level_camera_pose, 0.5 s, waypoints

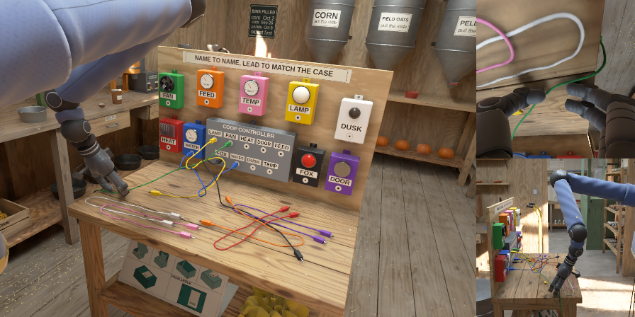R -371 531 964, 28 90 34, -76 -1 65, 32, tips 0 -28 159, 15 26 160, -15 27 160. Base. Camera 542, 3 37 93, 100 -8 0
R407633491528590534424499565032t500500500i500500500m500500500 B500500500

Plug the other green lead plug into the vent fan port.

R411631491531592523442499581013t500510496i500492497m500491497
